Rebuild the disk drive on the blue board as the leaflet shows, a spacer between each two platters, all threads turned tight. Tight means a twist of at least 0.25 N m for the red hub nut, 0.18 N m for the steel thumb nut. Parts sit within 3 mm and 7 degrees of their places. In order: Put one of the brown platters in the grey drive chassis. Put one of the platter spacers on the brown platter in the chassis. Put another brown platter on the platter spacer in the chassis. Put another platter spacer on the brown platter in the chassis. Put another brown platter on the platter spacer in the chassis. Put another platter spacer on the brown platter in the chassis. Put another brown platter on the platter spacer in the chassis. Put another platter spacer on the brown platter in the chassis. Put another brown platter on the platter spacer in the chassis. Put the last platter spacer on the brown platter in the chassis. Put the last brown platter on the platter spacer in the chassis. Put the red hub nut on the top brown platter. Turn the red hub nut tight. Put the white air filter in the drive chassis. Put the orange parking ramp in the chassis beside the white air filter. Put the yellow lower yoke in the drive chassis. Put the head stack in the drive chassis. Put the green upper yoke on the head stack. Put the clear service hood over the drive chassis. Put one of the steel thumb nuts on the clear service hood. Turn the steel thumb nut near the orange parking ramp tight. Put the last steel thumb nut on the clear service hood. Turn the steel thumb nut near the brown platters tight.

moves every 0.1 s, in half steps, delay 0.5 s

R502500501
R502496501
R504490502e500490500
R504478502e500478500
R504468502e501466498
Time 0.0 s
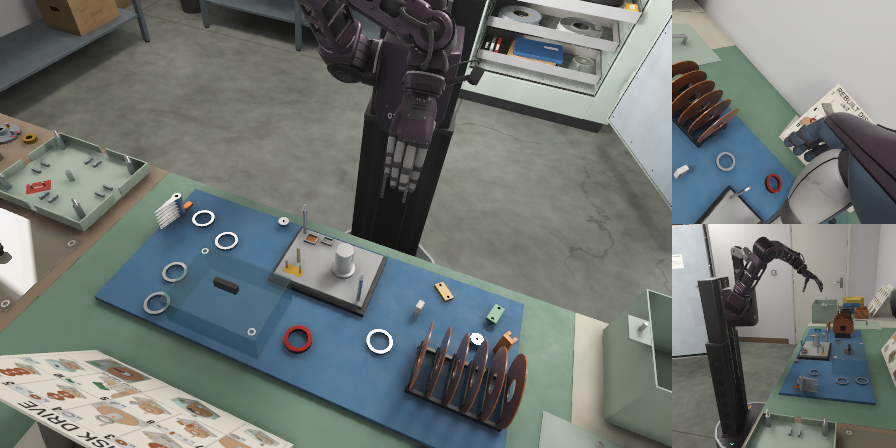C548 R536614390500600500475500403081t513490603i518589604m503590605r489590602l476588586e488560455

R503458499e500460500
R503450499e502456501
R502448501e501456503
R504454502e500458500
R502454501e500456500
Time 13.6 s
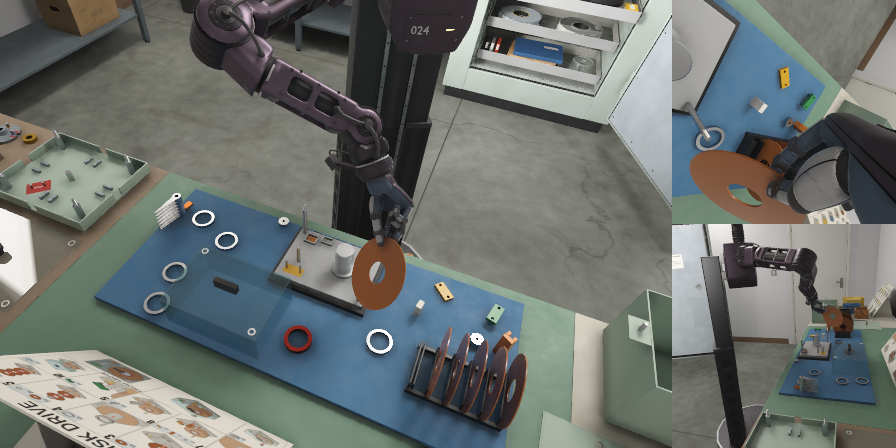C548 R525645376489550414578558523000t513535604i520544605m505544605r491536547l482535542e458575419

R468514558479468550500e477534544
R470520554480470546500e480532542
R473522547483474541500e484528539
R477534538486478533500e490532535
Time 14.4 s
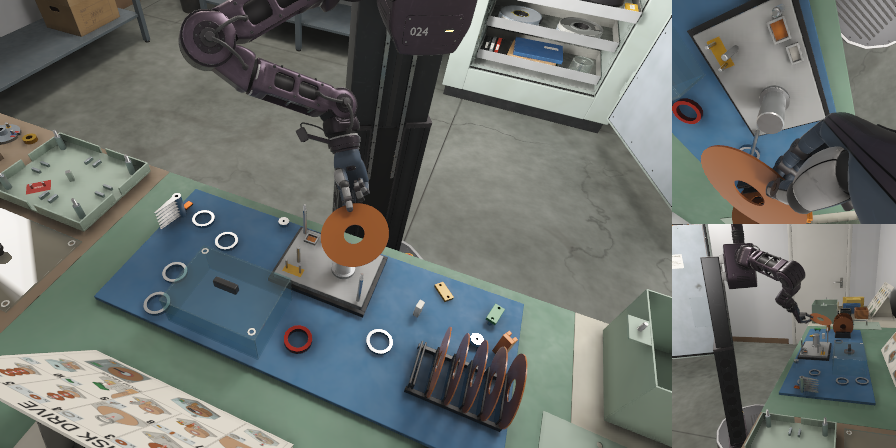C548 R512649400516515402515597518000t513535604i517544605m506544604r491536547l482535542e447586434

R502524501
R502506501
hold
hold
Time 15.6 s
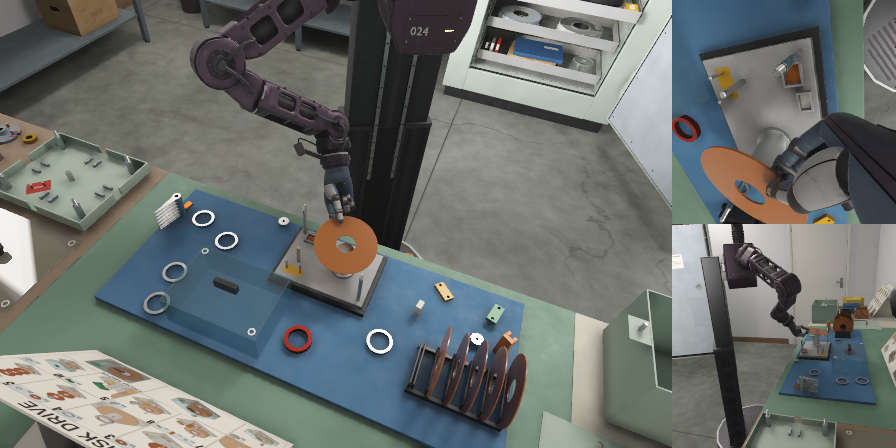C548 R508665405523512404497599512000t513535604i519544605m506544604r491536547l482535542e450597437

R505522503
R506524501t501523489i498490496
R503518499
R501510503
hold
R502500505
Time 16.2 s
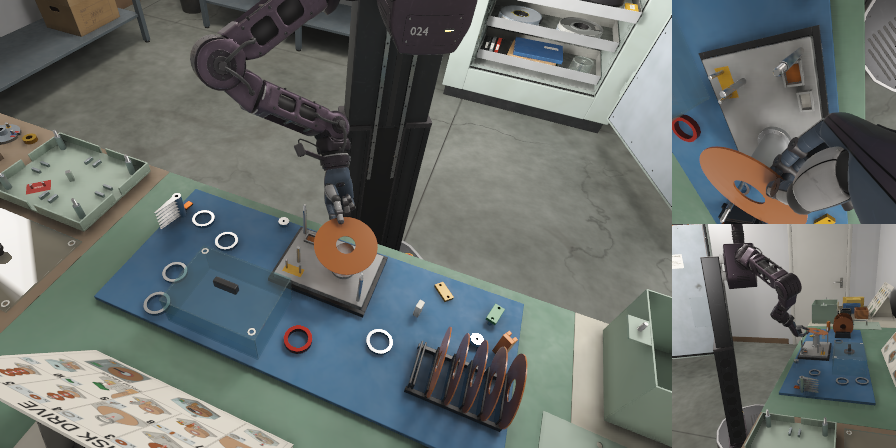C548 R509665405523512404497599512000t513535604i519544605m506544604r491536547l482535542e450597437

R502500505
R502502505496500498500
R501506507490500498500
R500516504479500497500e504532524
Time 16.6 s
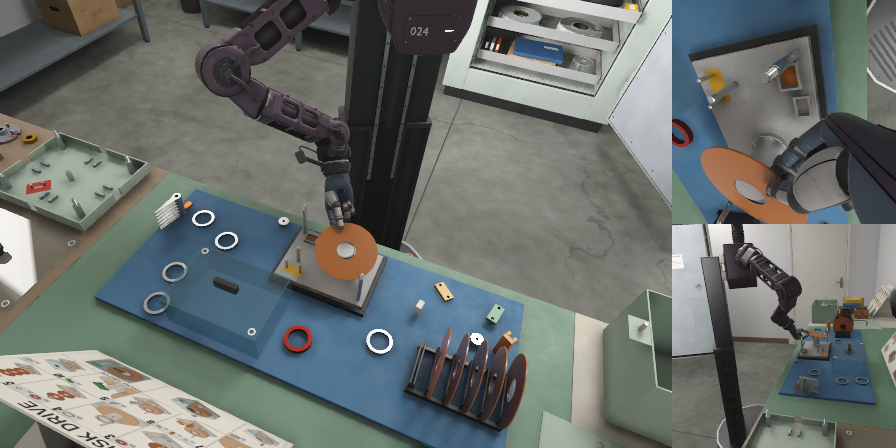C548 R509669404523512404497599512000t513535604i519544605m506544604r491536547l482535542e452600437

R500524504472500493500e509544533
R500518504478500494500e506532525
hold
hold
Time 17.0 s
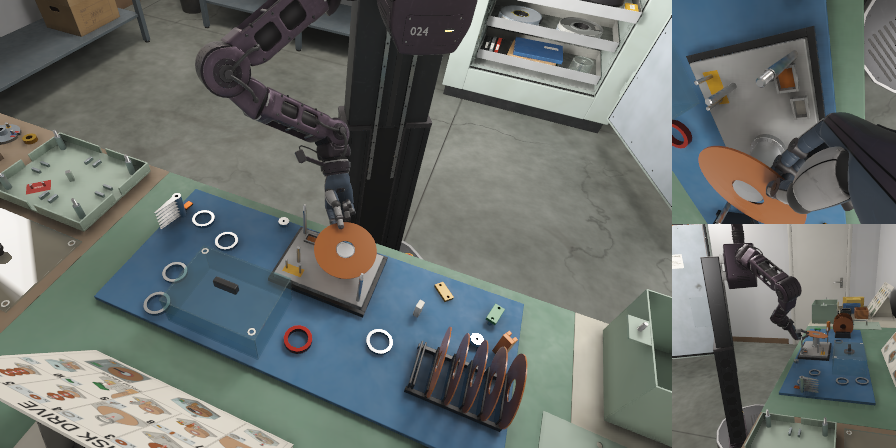C548 R509670405523511403498599511000t513535604i519544605m506544605r491536547l482535542e452600437

R501500503
Rt500518492i499492496m499493496
Rt500506498i500497499m500497499
Rt500499500i500501500m500501500
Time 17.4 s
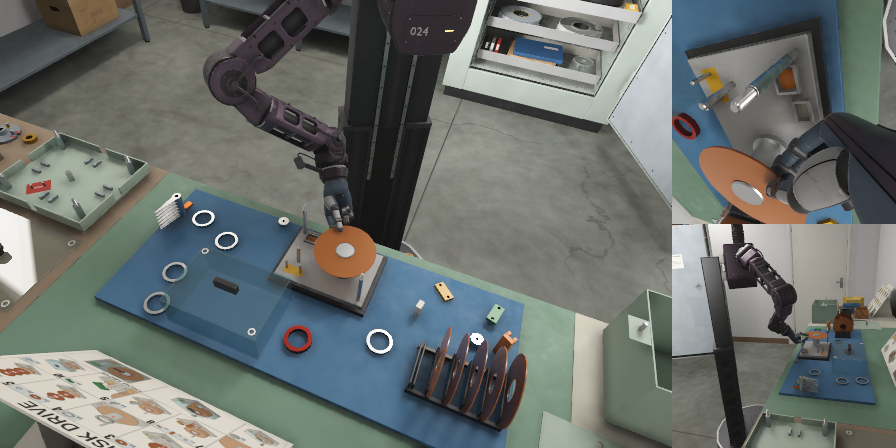C548 R509673406523497403501600497000t513535604i519545605m506544605r491536547l482535542e453607442

R501502503502500501500t500497500i500503500m500503500
R501506503504500502500t500496500i499505500m500505500
R502514501512500503500t500494500i500507500m500507500r500498502l500499503
R504524502520502505500i500505500r500499503
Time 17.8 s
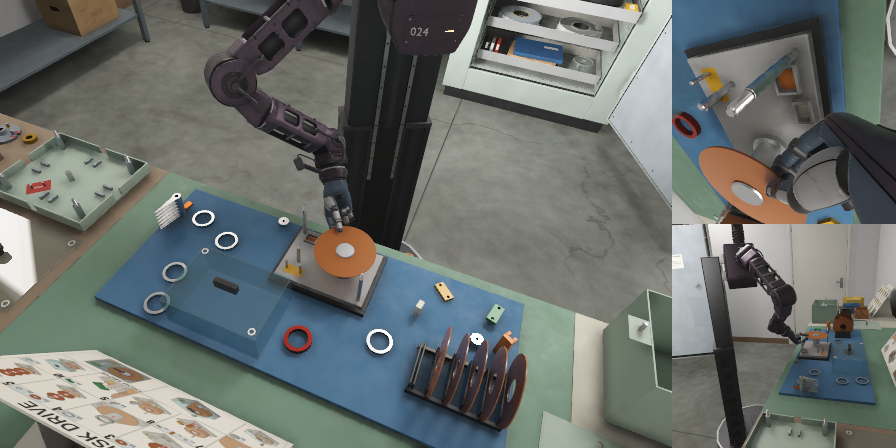C548 R509673406523495403501600495000t513535604i519544605m506544605r491536547l482535542e453607442

R504528502524502505500i501502500m499503500r500498506l500498505
R502526501522502506500m499500500l500499502
R502516501513502504500r500500503l500500501
R502506501506500501500r500500502l501500501
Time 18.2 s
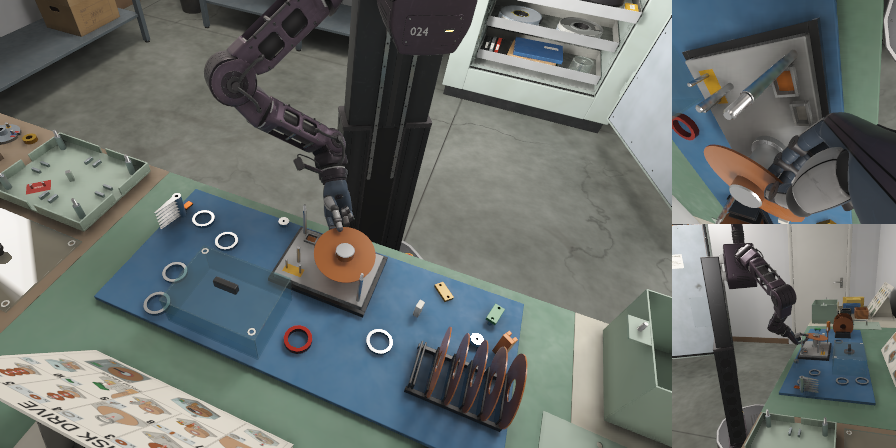C548 R508674406523497403501600497003t513532604i519547605m506547605r491536547l482535542e453607442

Rr500500502
hold
R501498503l500500501
R498498519l500500501
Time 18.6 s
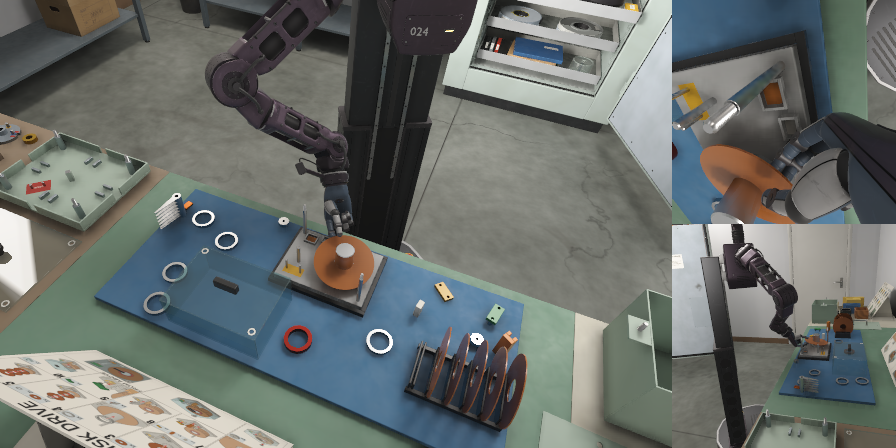C548 R508680406522512403497599511013t513527604i520552605m505552605r491534553l481533547e454607440

R494492537l500500501
R494464535l500500501
R496432522500502500500l500500501
R496410509501506498500
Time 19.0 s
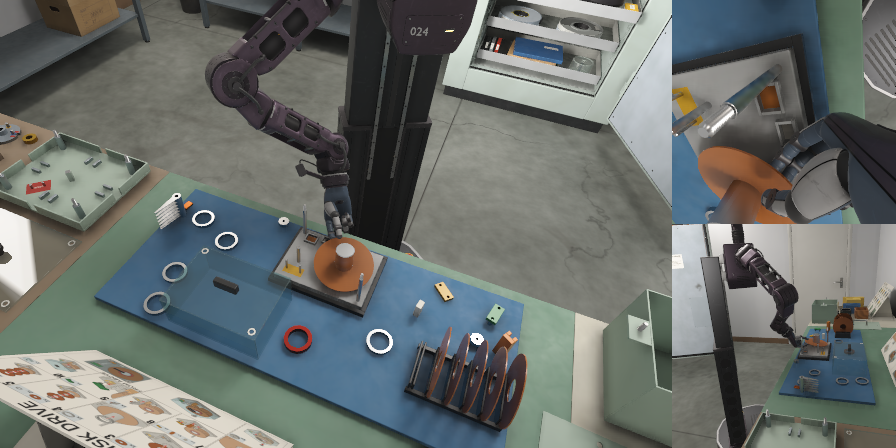C548 R508681407522514404497599514013t513527605i520552605m505552605r491534555l482533548e454607440

R494408504501512494500
R487428498500522487500
R480454495500530482500
R473472492502538477500e488478506
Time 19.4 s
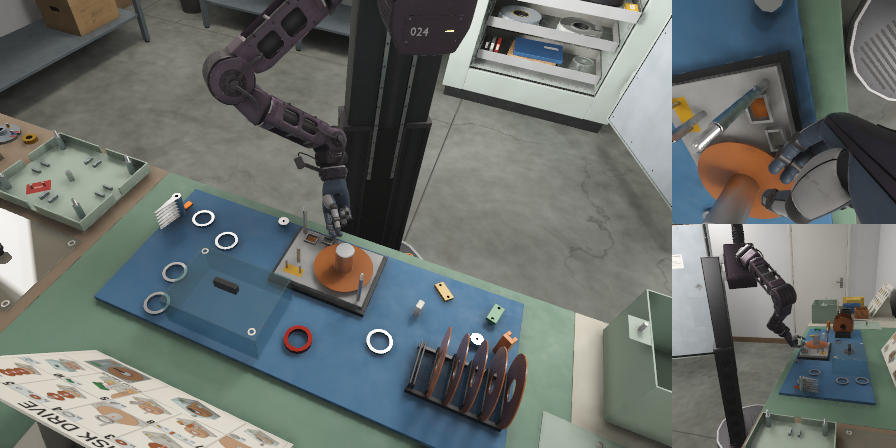C548 R507678412522514404497599514013t513527605i520552605m505552605r491534555l482533549e452606442

R469482490504544473500
R466490488504550469500
R462496486503554466500
R462500486503556466500
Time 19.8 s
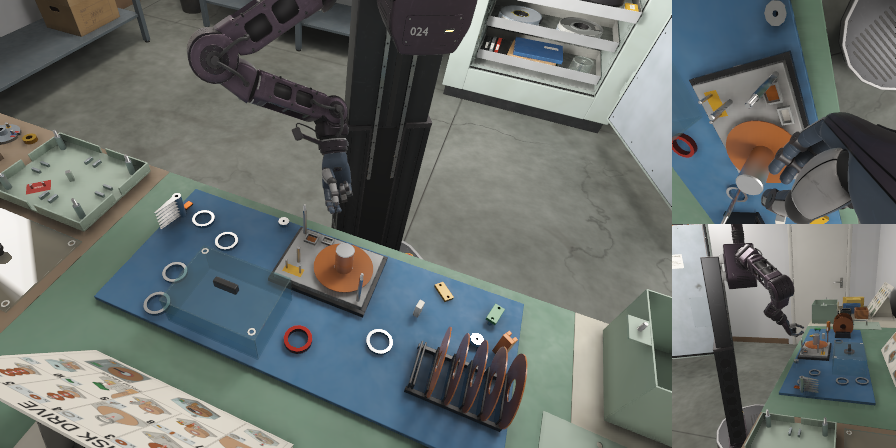C548 R505661413515515402503599515013t513527605i520552605m505552605r491534555l482533550e445597445

R463504485505556467500
R461506484502556468500
R461508484500556467500
R461508484500556467500
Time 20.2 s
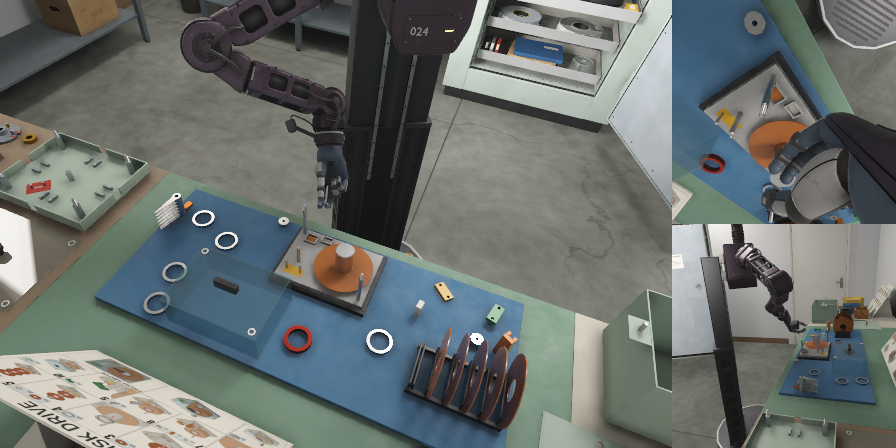C548 R498657411487517402526596513013t513527605i520552605m505552605r491534555l482533550e443593447

R459508483498554468500
R459508483495556469500
R459508483495556469500
R459506483493556468500
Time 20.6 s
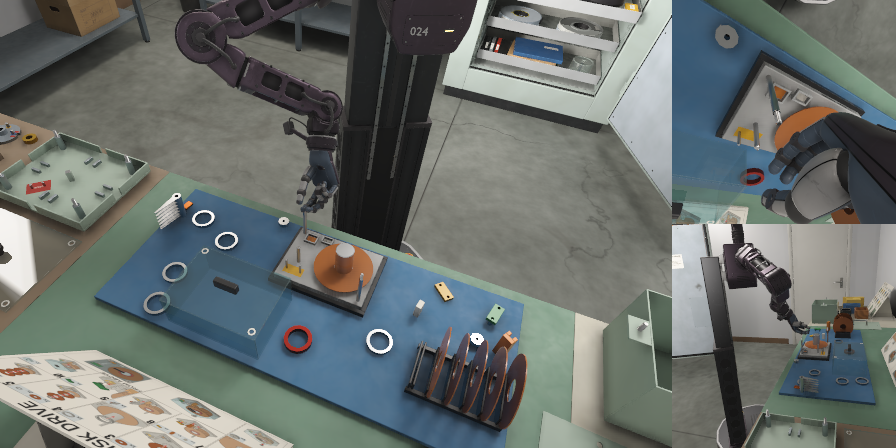C548 R489657409459525412549587502013t513527605i520552605m505552605r491534555l482533550e442591448

R458506482493556468500
R458508482490556469500
R456508481490556471500
R455508483488556470500
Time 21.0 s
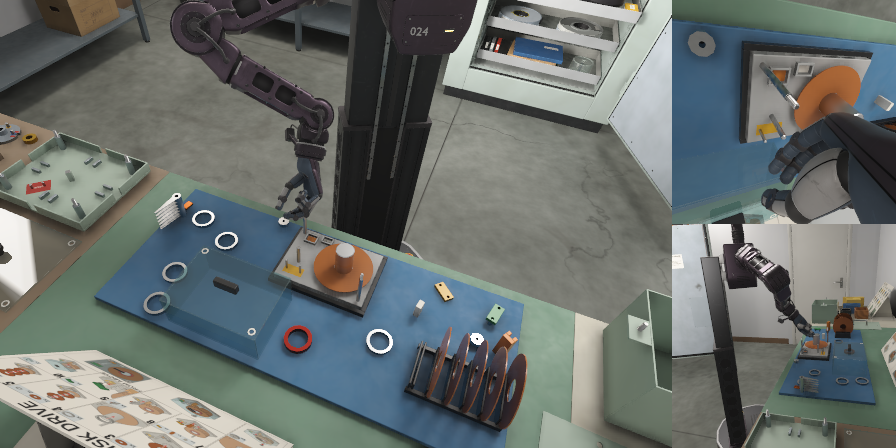C548 R479660406433539437565572475013t513527605i520552605m505552605r491534555l482533550e440588450

R455506483488556470500
R457506484487556472500
R455506483487558472500
R455508483486556473500
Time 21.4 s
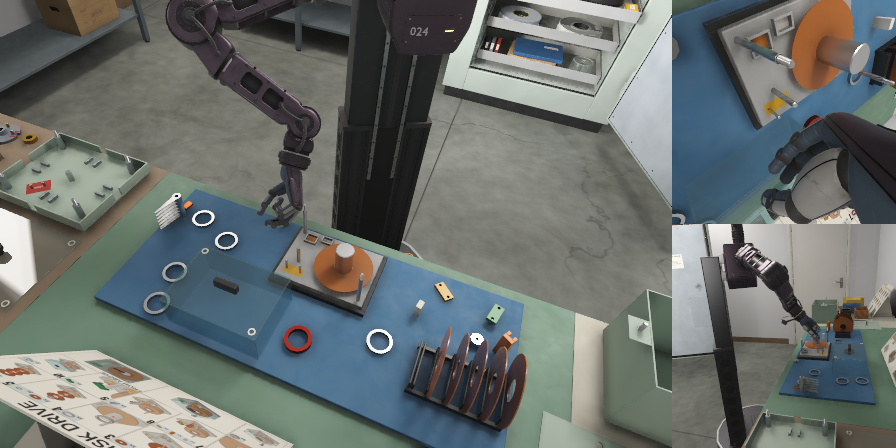C548 R470662403424551461564557449013t513527605i520552605m505552605r491534555l482533550e439585451

R453506482483556474500
R452506484483558474500
R453508487483556476500
R453508487480556477500
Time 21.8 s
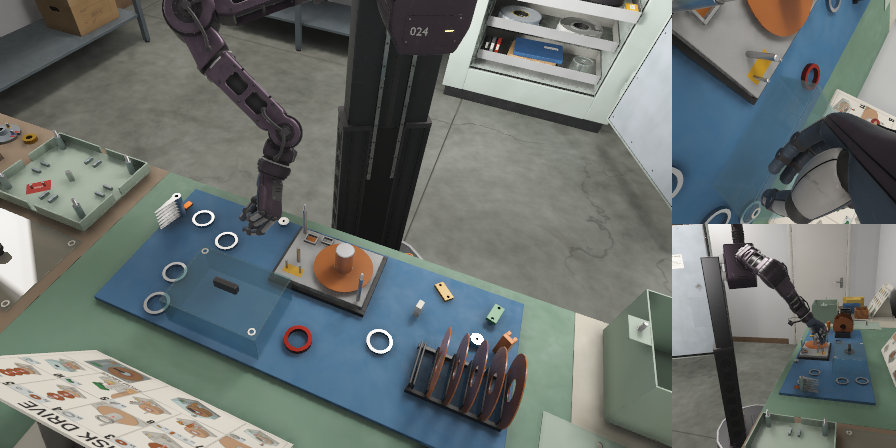C548 R461664400426566487548539421013t513527605i520552605m505552605r491534555l482533550e438583452

R453508487480558477500
R453506487480558477500
R452508488479556479500e501496494
R452508488477556483500
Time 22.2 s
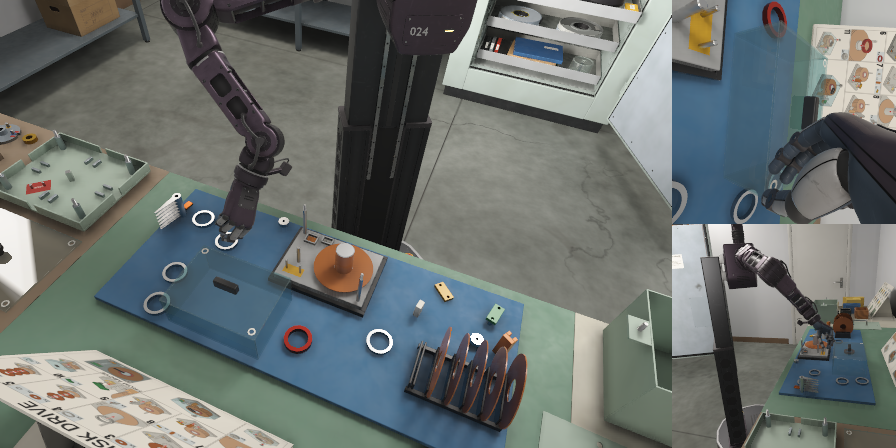C548 R450666397441580510513522403013t513527605i520552605m505552605r491534555l482533550e437581453

R453508487475558482500
R454512489475558482500
R454514489477556483500
R458514491478552485500
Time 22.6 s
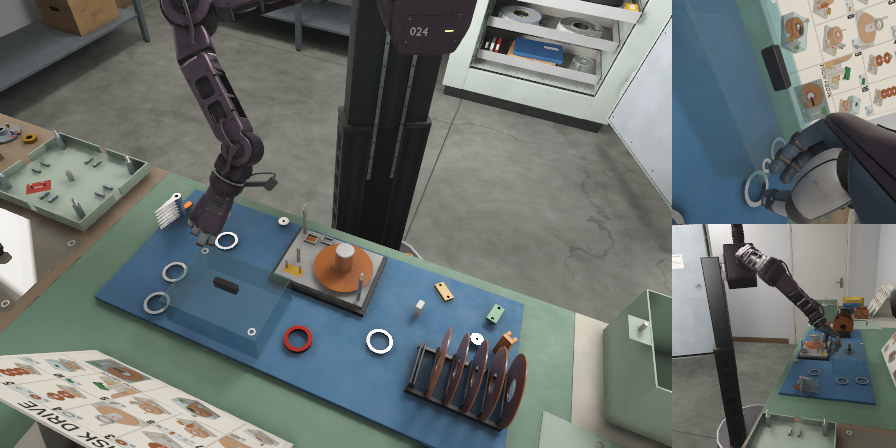C548 R440669394462591518475509404013t513527605i520552605m505552605r491534555l482533550e437581453

R463514494482546487500
R469516494484538488500
R474522494485534489500
R484534497490522493500
